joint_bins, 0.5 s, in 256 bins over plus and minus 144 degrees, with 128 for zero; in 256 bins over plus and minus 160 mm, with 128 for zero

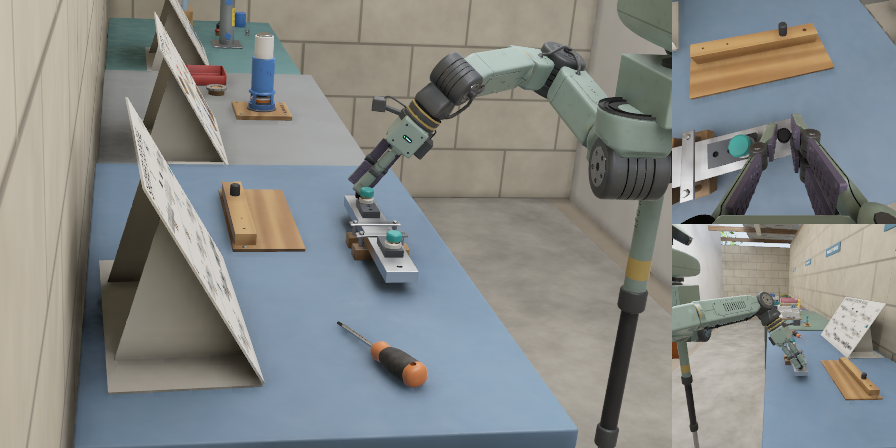R joints 93 102 -72 137 -101 77 64, 649 -152 71, 57 -15 -81, -25 -97 0, 16. Torso joints 583. Base. Camera 1055 1682 681, -18 -92 -35, -98 17 7

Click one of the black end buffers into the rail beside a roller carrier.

128 128 127 128 127 128 128 1 128 128 128 128
